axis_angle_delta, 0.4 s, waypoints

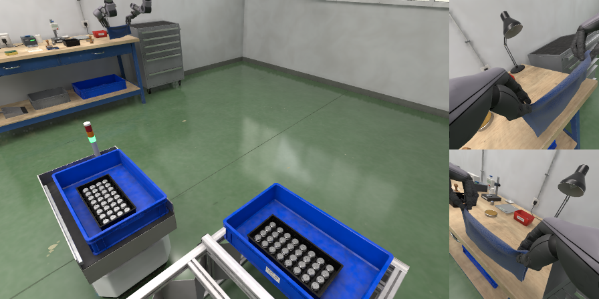R 576 -119 567, 7 36 -93, 92 34 20, 5, tips 16 37 125, 21 55 127, 5 59 124, -11 51 121, -29 52 109. L 577 119 568, 13 -36 -93, -92 31 -24, 0, tips 15 -38 125, 21 -53 126, 5 -54 124, -11 -47 120, -28 -49 110. Base. Camera -2771 1198 1046, 63 -54 -56, -65 -76 0

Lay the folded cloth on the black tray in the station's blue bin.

right position: 0.1 0.0 0.0; rotation: 0.11 -0.36 0.93 0.1; gripper: 0.0; thumb: 0.3 2.4 -1.0; index: -0.1 -1.7 -0.7; middle: 0.0 -0.4 -0.2; ring: 0.0 -0.1 0.0; little: 0.0 0.0 0.0
left position: 0.1 0.0 0.0; gripper: 0.0; thumb: 0.3 -2.5 -1.0; index: -0.1 1.7 -0.7; middle: 0.0 0.3 -0.2; ring: 0.0 0.0 0.0; little: 0.0 0.0 0.0
base: -2.7 -0.1 0.4
